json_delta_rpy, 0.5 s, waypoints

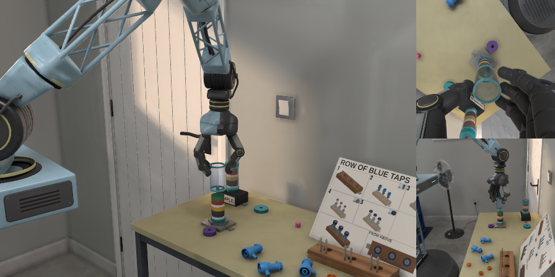R 692 43 923, -3 2 -100, -76 65 4, 44, tips 0 -33 175, 30 30 178, 0 35 178, -30 30 177. Camera -224 -1079 1387, 60 76 -25, 78 -62 -2

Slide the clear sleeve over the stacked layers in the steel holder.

{"arm": {"position": {"x": 0.5, "y": 0.4, "z": -36.3}, "rotation": {"roll": -0.1, "pitch": 0.0, "yaw": 0.0}, "grip": 0.19, "thumb": {"thumb_x": 0.0, "thumb_y": 3.1, "thumb_z": -0.9}, "index": {"index_x": 0.0, "index_y": -0.2, "index_z": 0.0}, "middle": {"middle_x": 0.0, "middle_y": -5.9, "middle_z": -1.0}, "ring": {"ring_x": 0.0, "ring_y": 0.5, "ring_z": -0.3}}}
